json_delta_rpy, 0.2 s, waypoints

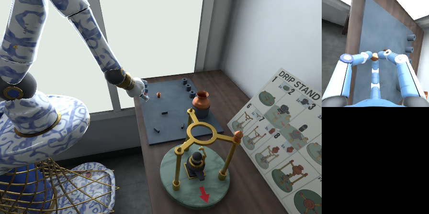R 490 137 59, 45 48 -75, 89 -30 33, 14, tips 0 -17 145, 13 7 144, -12 7 144. Base. Camera 430 -582 574, 15 75 -64, 98 -20 -1

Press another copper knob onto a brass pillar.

{"arm": {"position": {"x": 3.1, "y": -45.0, "z": 25.8}, "rotation": {"roll": 0.0, "pitch": 0.0, "yaw": -5.0}, "grip": 0.00, "thumb": {"thumb_x": 0.0, "thumb_y": 15.6, "thumb_z": -7.9}, "index": {"index_x": -20.3, "index_y": -11.7, "index_z": -13.6}, "middle": {"middle_x": 19.6, "middle_y": -10.8, "middle_z": -12.8}}, "base": {"forward": -0.1, "left": 0.0, "turn_left": 0.0}}
